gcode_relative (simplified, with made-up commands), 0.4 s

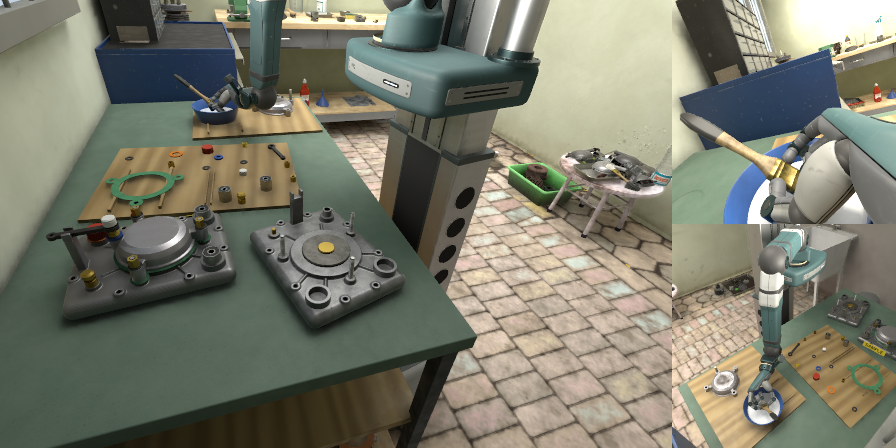R 346 -585 856, 77 -42 -47, -41 -90 13, 11, tips 17 28 107, 17 63 109, 6 45 62. Base. Camera 558 629 1251, -41 -69 -59, -88 47 6

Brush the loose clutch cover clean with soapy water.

G91 G1 X-2.0 Y-5.1 Z5.4 A0.0 B0.0 C0.0 S0.0
